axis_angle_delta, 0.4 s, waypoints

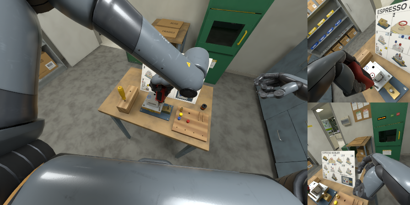R 428 -369 1125, 11 76 -64, 99 -14 -1, 7, tips 17 29 108, 25 63 109, 6 44 74, -13 41 67. L 444 0 1057, 0 -1 -100, -44 -90 1, 35, tips 13 -18 123, 26 -70 125, 6 -70 124, -14 -43 57. Base. Head 5 56. Camera 122 6 1434, 56 5 -83, 9 -100 0

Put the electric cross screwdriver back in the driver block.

right position: -0.1 0.1 0.0; gripper: 0.7; thumb: 0.0 0.0 0.0; index: 0.0 0.0 0.0; middle: 0.0 0.0 0.0; ring: 0.0 0.0 0.0
left position: -0.1 0.1 0.7; rotation: -0.05 -0.06 1.00 5.7; gripper: 2.0; thumb: 0.0 -4.7 -1.9; index: -0.2 2.4 -0.9; middle: 0.0 2.2 -0.9; ring: 0.0 0.0 0.0
base: 0.0 0.0 0.0
